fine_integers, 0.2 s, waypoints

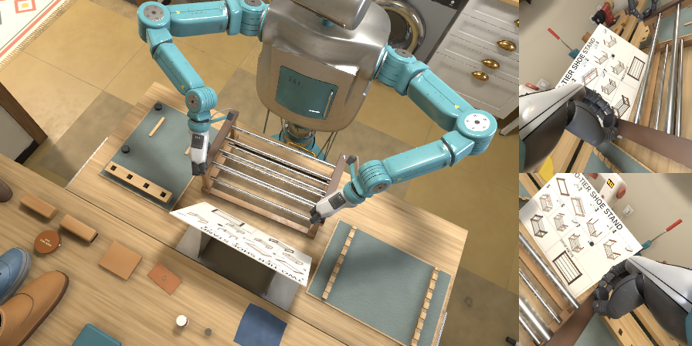R 509 -199 203, 0 1 -100, 98 20 0, 24, tips 15 27 124, 24 66 125, 6 66 125. L 511 201 206, -1 1 -100, -78 62 1, 23, tips 15 -27 124, 24 -65 125, 6 -66 125. Base. Camera 950 121 1271, -41 -12 -90, -39 92 5
50917,-19857,20341,-19817,-24334,-101,2438,1497,2659,12413,2366,6636,12514,630,6559,12544,51065,20073,20574,13657,-28250,-158,2302,1476,-2742,12397,2424,-6502,12522,638,-6586,12483,0,0,0

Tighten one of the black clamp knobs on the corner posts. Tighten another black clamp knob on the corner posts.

50989,-19769,20346,-23841,-20421,-99,780,1596,3811,12164,2312,6129,12415,631,5858,12295,51143,20118,20516,8564,-30210,-166,824,1582,-3728,12210,2316,-5842,12377,638,-6276,12376,-1,5,1
